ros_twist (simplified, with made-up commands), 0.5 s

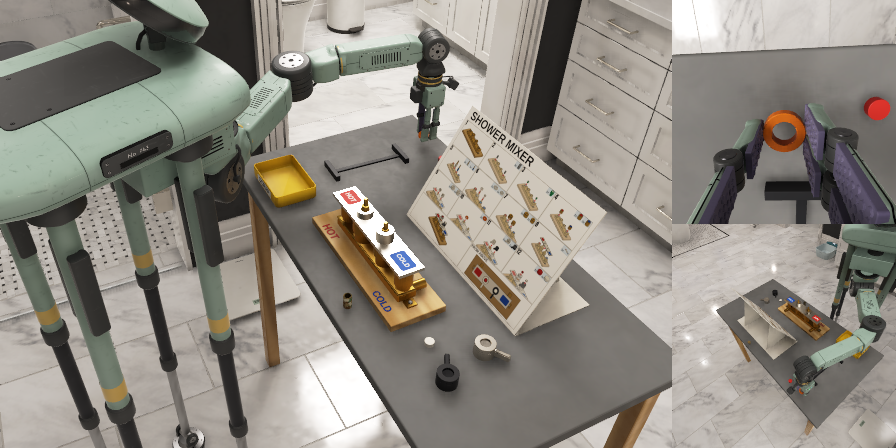R 885 -52 49, 0 0 -100, -38 -92 0, 31. Base. Camera -396 -980 1022, 55 54 -64, 70 -71 0

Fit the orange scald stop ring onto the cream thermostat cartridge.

twist: {linear: {x: -0.203, y: -0.085, z: 0.088}, angular: {x: 0.00, y: -0.01, z: -0.66}}
gripper: {position: 0.028}
cmd_vel: {linear: {x: 0.000, y: 0.000}, angular: {z: 0.000}}
